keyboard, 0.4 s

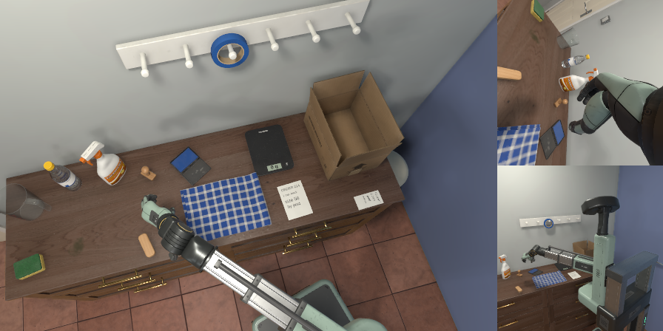R -283 1126 311, 9 82 56, -96 -8 27, 48, tips 15 15 124, 21 78 125, 4 79 125, -12 79 121. Camera 2218, 0 93 38, 100 0 0

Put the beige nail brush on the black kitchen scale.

> a37 f58 s35 q17 l3
